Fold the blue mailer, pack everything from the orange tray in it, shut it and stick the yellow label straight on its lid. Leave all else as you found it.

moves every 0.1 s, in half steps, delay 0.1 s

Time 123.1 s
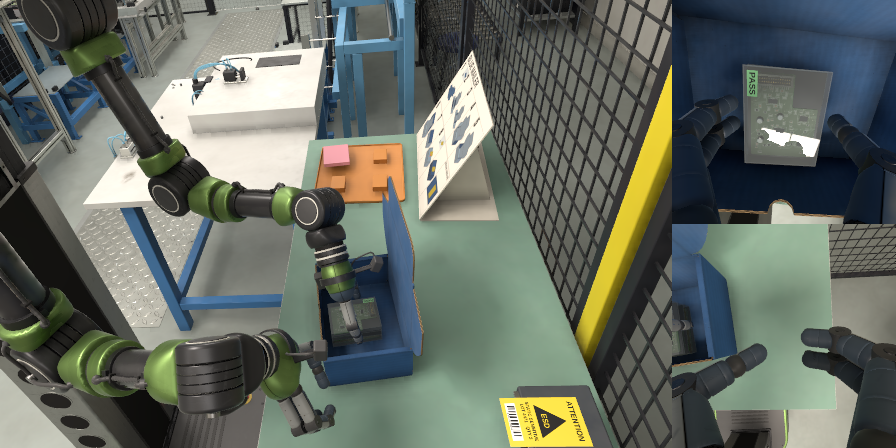C540 R479665344550587500500500400030t500476630i512523631m488523631e377646361 L489688402517598502510500400094t500556645i512445647m488446647e401641459

hold
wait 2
L498472503
L498428503
L495398524500496500500
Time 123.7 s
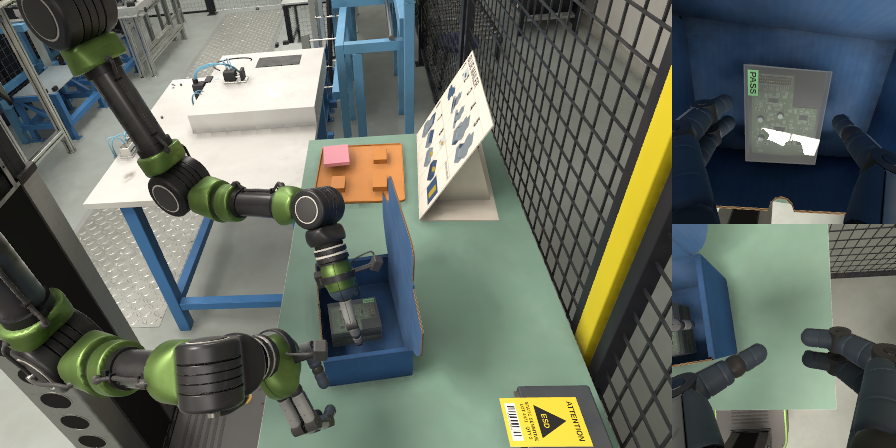C540 R479665344550587500500500400030t500476630i512523631m488523631e377646361 L489686403517598502510500400099t500558645i512443647m488443646e401641459

L490398557500492500500
L482422596500484500500
L477454622500480500500
L475478638502476501500
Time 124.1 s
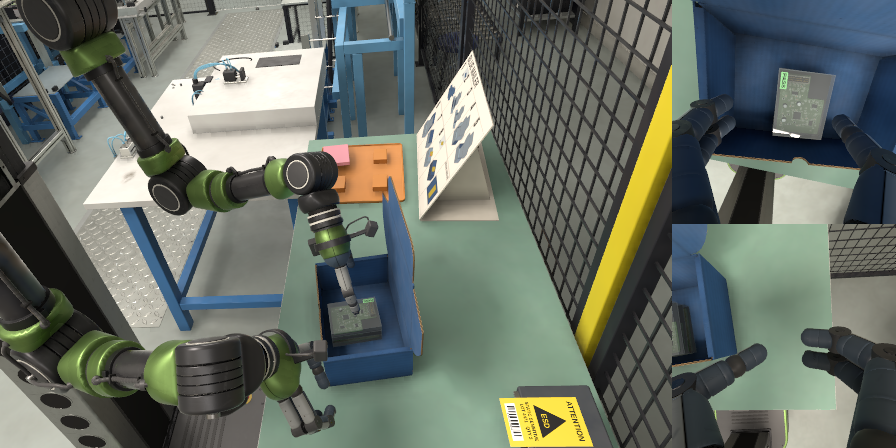C540 R479665344550587500500500400030t500476630i512523631m488523631e377646361 L488671412518598502515499401099t500559645i512443647m488443646e401641461

L473492644502476501500
L474498647502474501500
L474498647502474501500
L475500648502472501500
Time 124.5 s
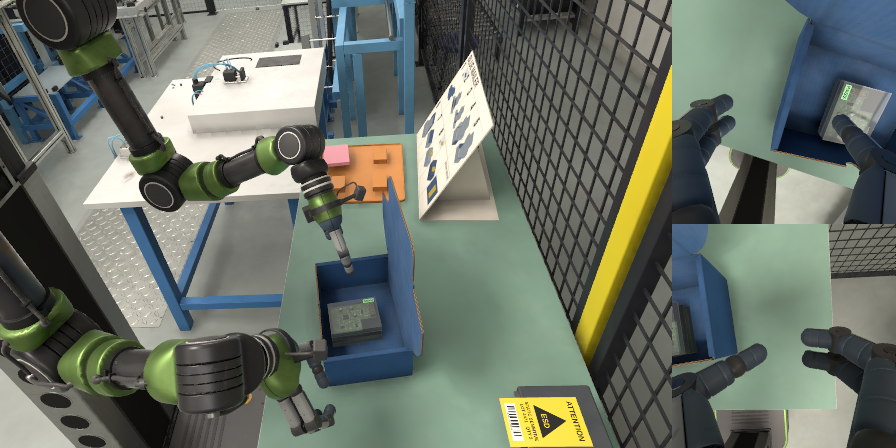C540 R479665345550587500500500400030t500476630i512523631m488523631e377646361 L484670434517599504528499404099t500559645i512443647m488443646e392644468

L480500649502468501500
L485500648503462500500
L492500646501456498500
L493500644501450498500
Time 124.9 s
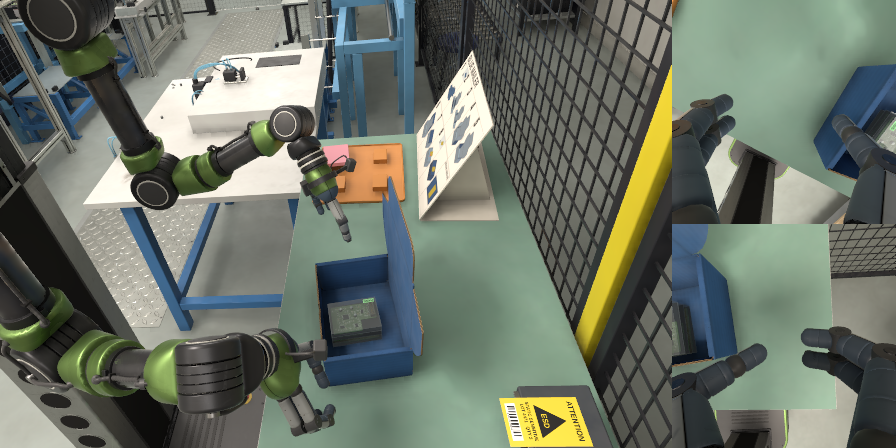C540 R479665345550587500500500400030t500476630i512523631m488523631e377646361 L481670458515599507544499410099t500559645i512443647m488443646e385645472

L497500642502448501500
L497500642502448501500
L498500640502448501500
L498500640503450500500
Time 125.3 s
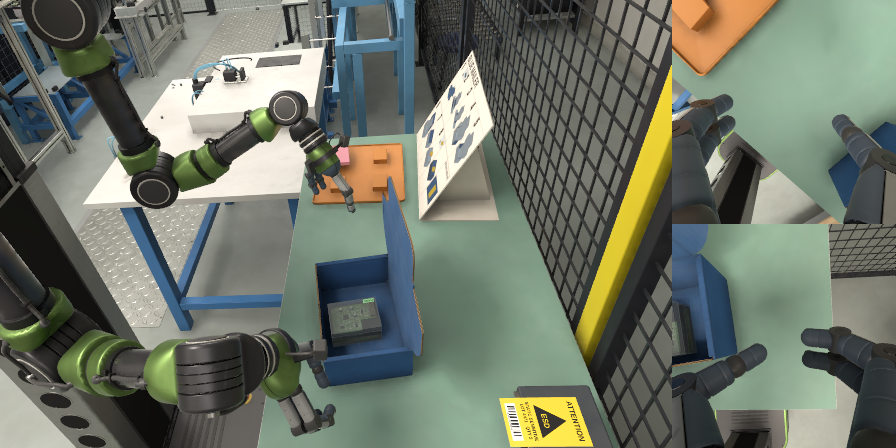C540 R479665345550587500500500400030t500476630i512523631m488523631e377646361 L481670480513599511567499426099t500559645i512443647m488443646e382645474

L498500640503448500500
L498500640503448500500
L498500640503448500500
L498500640503450500500
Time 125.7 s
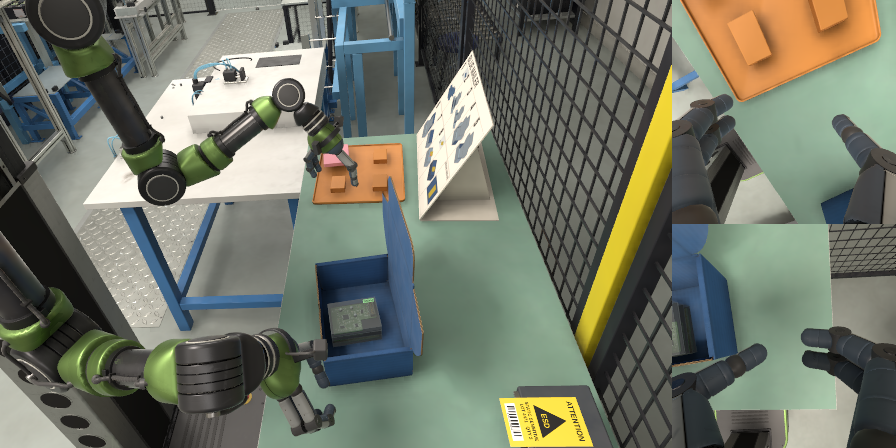C540 R479665345550587500500500400030t500476630i512523631m488523631e377646361 L481670500509599514583500445099t500559645i512443647m488443646e385645476

L498500640503450500500
L498498640501450498500
L498498640500448500500
L498504640500450500500
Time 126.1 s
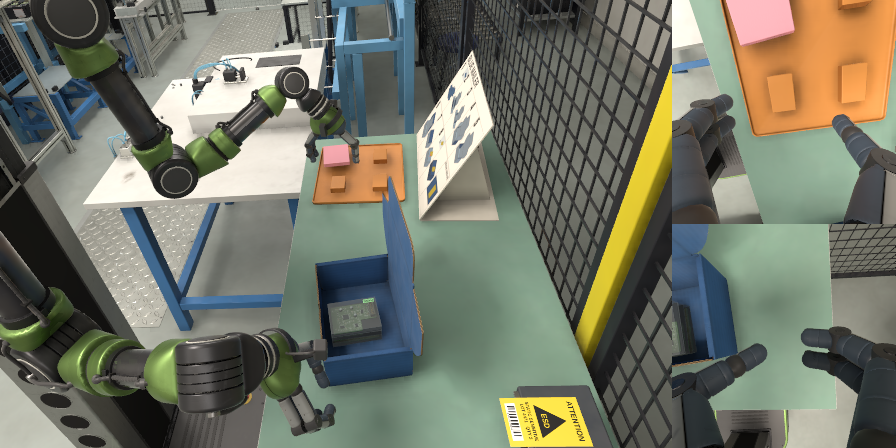C540 R479665345550587500500500400030t500476630i512523631m488523631e377646361 L481670525505599516596500473099t500559645i512443647m488443646e390644480

L497512642502452501500
L495530638503460500500
L493552631503474500500
L491558603503486500500
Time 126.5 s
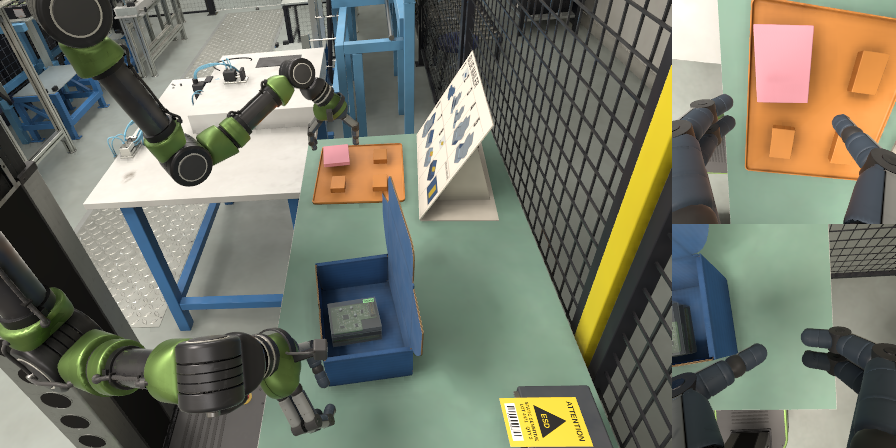C540 R479665345550587500500500400030t500476630i512523631m488523631e377646361 L481673547500599516600500498099t500559645i512443647m488443646e396642488

L493542564
hold
hold
hold
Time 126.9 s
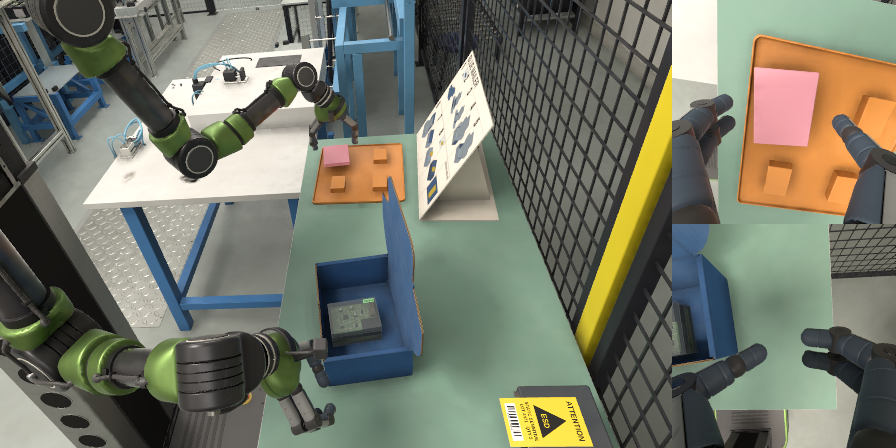C540 R479665345550587500500500400030t500476630i512523631m488523631e377646361 L480680558500599517600500502099t500559645i512443647m488443646e398641492

L498500499
hold
L498522499500498500500t500491500i500509500m500509500
L500560497t500487500i500512500m500513500
